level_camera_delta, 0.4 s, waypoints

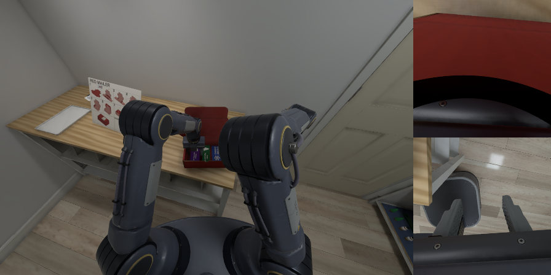R 290 507 331, 0 100 -1, 100 0 0, 55. L -65 651 453, 0 100 0, 100 0 0, 60. Base. Head 0 49. Camera 668, 0 75 66, 100 0 0

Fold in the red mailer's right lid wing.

R500500500 L500488500500500500506 B500500500
